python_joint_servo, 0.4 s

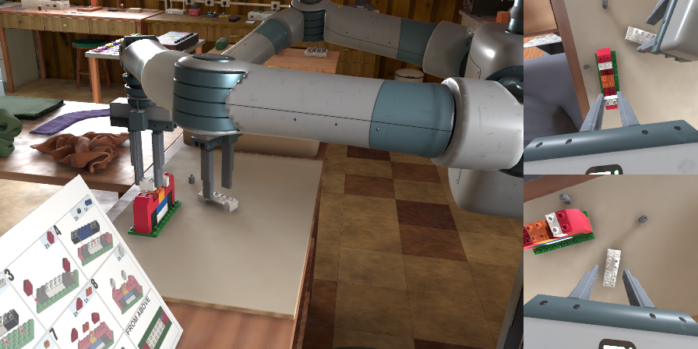R joints 99 20 -111 93 -82 71 89, 626 -62 56, 0 1 -100, -32 -95 -1, 58. L joints 94 16 -95 68 95 -88 -33, 728 78 122, 0 0 -100, -100 -9 0, 30. Torso joints 630. Base. Camera 254 974 580, 23 -89 -41, -96 -26 3
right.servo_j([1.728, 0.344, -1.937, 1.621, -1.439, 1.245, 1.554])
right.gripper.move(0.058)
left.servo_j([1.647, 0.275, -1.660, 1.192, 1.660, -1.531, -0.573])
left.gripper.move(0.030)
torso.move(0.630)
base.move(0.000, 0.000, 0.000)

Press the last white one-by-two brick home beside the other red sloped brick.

right.servo_j([1.726, 0.343, -1.937, 1.620, -1.441, 1.244, 1.554])
left.servo_j([1.633, 0.271, -1.672, 1.183, 1.655, -1.513, -0.587])
left.gripper.move(0.020)
torso.move(0.631)
